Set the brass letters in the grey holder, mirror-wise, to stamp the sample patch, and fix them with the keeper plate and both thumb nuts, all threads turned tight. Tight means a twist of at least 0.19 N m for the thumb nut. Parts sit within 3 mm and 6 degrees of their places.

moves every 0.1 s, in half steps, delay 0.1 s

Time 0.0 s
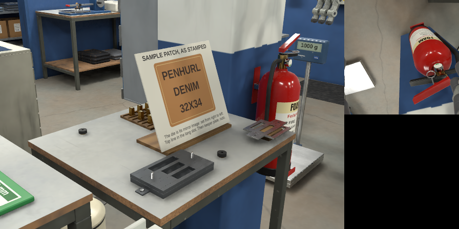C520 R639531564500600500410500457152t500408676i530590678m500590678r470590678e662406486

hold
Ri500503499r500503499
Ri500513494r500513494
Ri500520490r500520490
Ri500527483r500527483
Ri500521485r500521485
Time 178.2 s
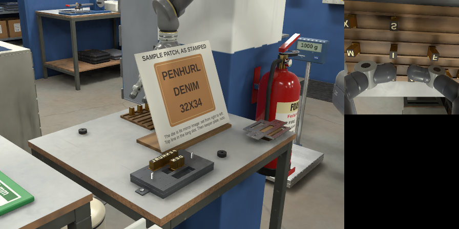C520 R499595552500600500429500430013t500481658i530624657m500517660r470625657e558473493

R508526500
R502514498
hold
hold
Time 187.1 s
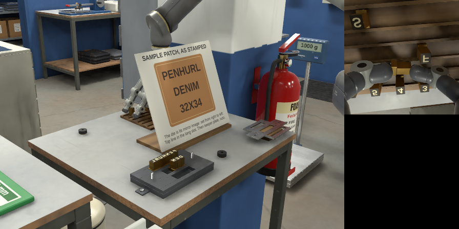C520 R490605549497600498420497440021t500476657i530612667m500520660r470611668e552482494

R500490500
R500482500
R500474500
R500466500
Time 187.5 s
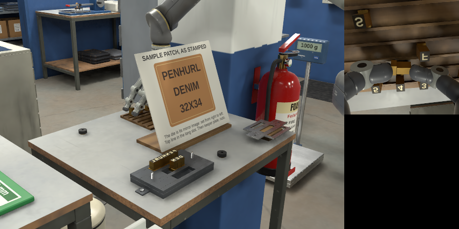C520 R490602549497600498420497440021t500476657i530614666m500520660r470610668e553479493

R500466500
R500474498
hold
R500498500
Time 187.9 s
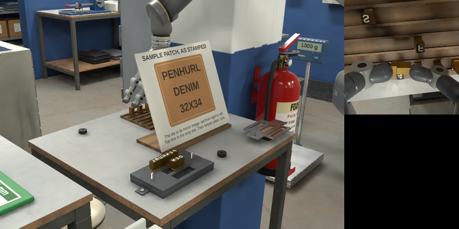C520 R490596549497600498420496440021t500476657i530614666m500520660r470610668e554476492

hold
hold
R496486492500508500500
R489474482502518502500
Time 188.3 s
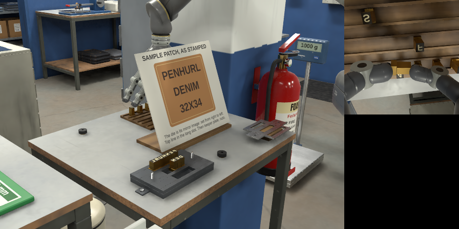C520 R490596549497600498420497440021t500476657i530614666m500520660r470610668e554476492

R483478473504526502500
R479488467504530502500
R477496465504532502500
R477496465504534502500
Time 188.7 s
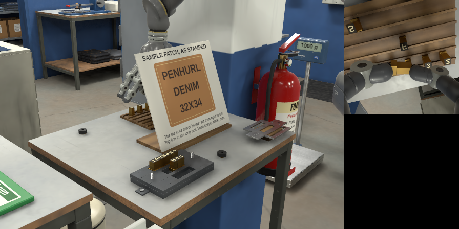C520 R485592543495600501409496458021t500476657i530614666m500520660r470610668e551470485

R479496463504534502500
R477496463506534502500
R477498463506532502500
R477498463506532502500
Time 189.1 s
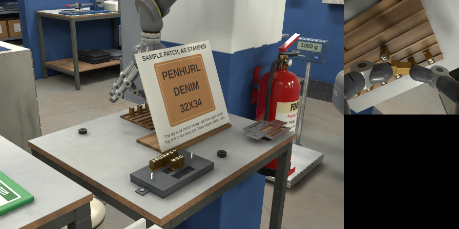C520 R480591535495600506401496484021t500476657i530614666m500520660r470610668e546467476

R477498465506534502500
R477498465504534500500
R477498465504534500500
R475498465506532500500
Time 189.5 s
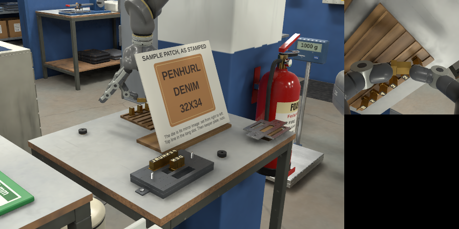C520 R475591527497599511401496510021t500476657i530614666m500520660r470610668e541467467

R475498463506532500500
R475498463506534500500
R477498465506534498500
R477498463504532498500
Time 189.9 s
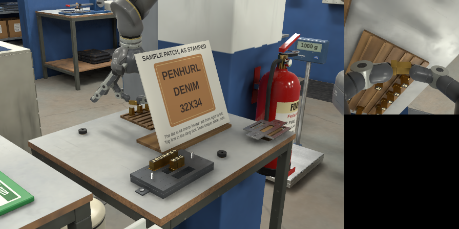C520 R470590519500599516407495536021t500476657i530614666m500520660r470610668e535469457

R475498463504532498500
R477498465506534498500
R477500465506534498500
R477500465504534496500
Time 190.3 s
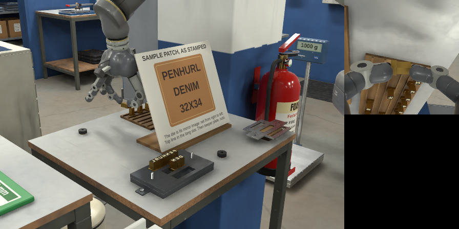C520 R464590511507598519419494559021t500476657i530614666m500520660r470610668e529473449

R475502465504532496500
R475508465504532496500
R477512465504534496500
R477512467504534496500
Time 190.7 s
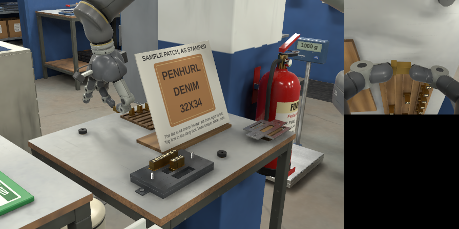C520 R459591503515597519437494578021t500476657i530614666m500520660r470610668e524481444

R477514471504532496500
R477518471502532496500
R479522471502534496500
R481524473502534496500
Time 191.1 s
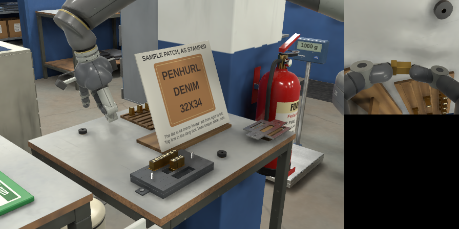C520 R454595496522596516460494591021t500476657i530614666m500520660r470610668e519494442

R481528475502532496500
R483532479502532496500
R492532486500522498500
R498530494500508500500
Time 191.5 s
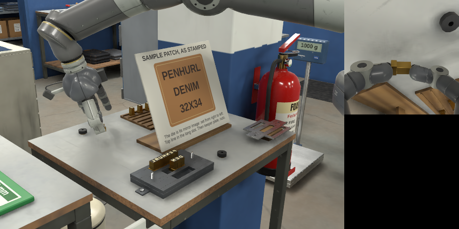C520 R450601491529595512483493598021t500476657i530614666m500520660r470610668e516508445

R500524498500502500500
R498520500
R500516502
R500510500
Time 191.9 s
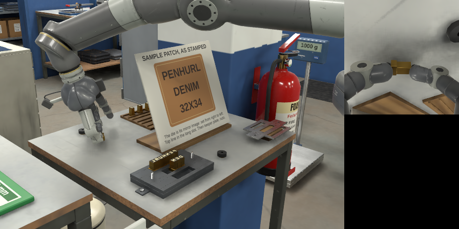C520 R450607491530595511485493599021t500476657i530614666m500520660r470610668e516512446

hold
R500500500
hold
hold
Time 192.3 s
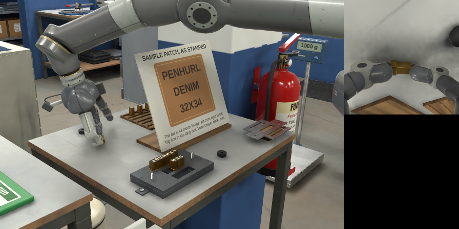C520 R450607491530595511485493599021t500476657i530614666m500520660r470610668e516512446

Rt500501500
Ri500501499m500499500
Rt500499500i500501500m500501500
Rt500498500i500501500m500503500
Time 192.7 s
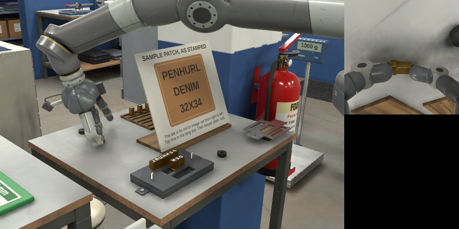C520 R450607491529595511485493599021t500476658i530613667m500520660r470610668e516512446

Rt500496500m500504500
Rt500497500i500505496r500507495
Ri500506495m500502500r500511492
Ri500509492r500511491
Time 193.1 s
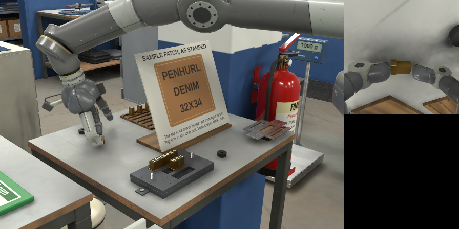C520 R450607491529595511485493599028t500473658i530616665m500524660r470615664e516512446

Ri500508493m500501500r500508494
R500496500i500508493r500505496
R500490500i500506494
R500484500
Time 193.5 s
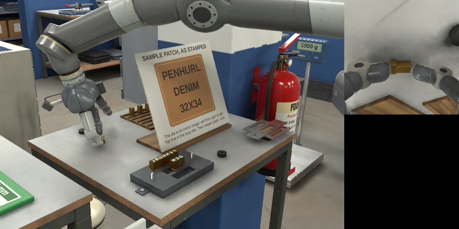C520 R450606491529595511485493599029t500473658i530621660m500525660r470623659e516511445

R500482500i500505496r500503497
R500488500i500505496
hold
hold
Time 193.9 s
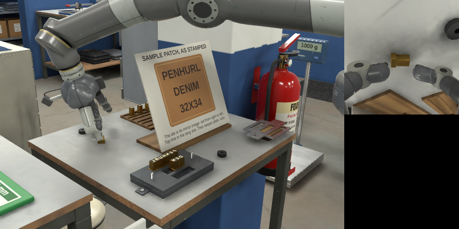C520 R450604491529595511485493599029t500473658i530624658m500525660r470622659e516509445

R502492500500498502500t500504500m500496500r500503497
R502484500498492504500t500505500m500495500
R500484500498480506500m500495500
R502492500498472510500t500503500m500496500r500503497
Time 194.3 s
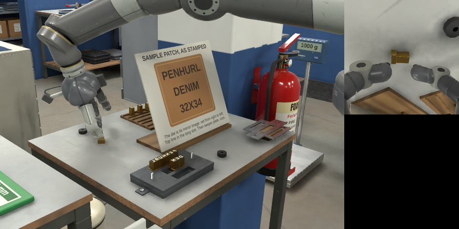C520 R450601491526596512478494597021t500477658i530625657m500521660r470622660e517503443

R502494498496468512500t500503500
R504494500496466512500t500499500r500503497
R502496500494468512500t500500499i500497503m500497499r500501499
R502496502494468512500t500499500i500499500m500499500r500504497
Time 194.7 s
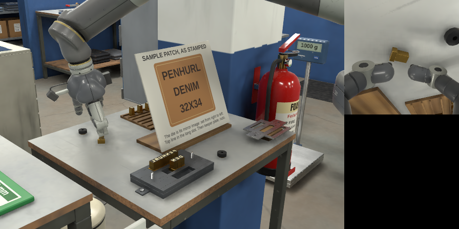C520 R450601491514598514455494589017t500477658i530624657m500518660r470620661e520490441

R502496502494468510500t500502499i500498502m500497499r500502498
R502496502494468510500t500501500i500501499m500499500r500504496
R502498504492468510500t500502501i500502498m500501501
R504498506490466510500i500501499m500502501
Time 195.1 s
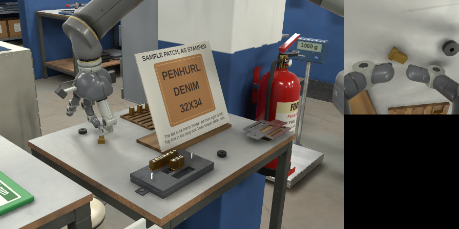C520 R450600491502599511434493575014t500479658i530622659m500516660r470624658e524481444

R502496506490468510500t500501500i500504497
R502496504490468508500
R502496504490468506500i500502498
R502496506490468506500
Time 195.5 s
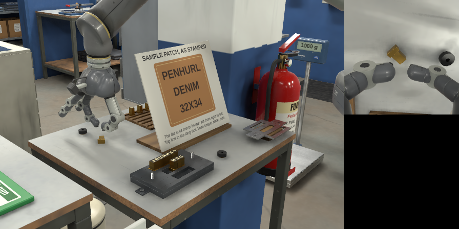C520 R451600492494600504417493556015t500480658i530625656m500518660r470624657e528476452

R502496506488468506500
R502498506488468506500
R500498506488468504500
R500500506486468504500
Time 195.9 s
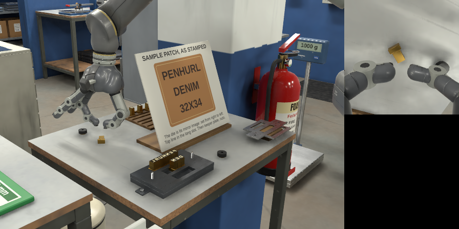C520 R451599493490599493406493533015t500480658i530625656m500518660r470625657e532476461

R500502504486468504500
R500504504486468502500
R500504504488468500500
R500506504488468500500
